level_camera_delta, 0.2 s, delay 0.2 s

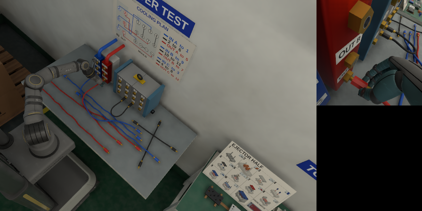R -147 1330 951, 5 91 40, 76 23 -61, 10, tips 13 28 104, 19 52 105, 4 49 106. Base. Camera 1392, 17 84 51, 98 -19 0

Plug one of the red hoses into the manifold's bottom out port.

R506499512500500500490t502522491i499486495m500491496 B500500500
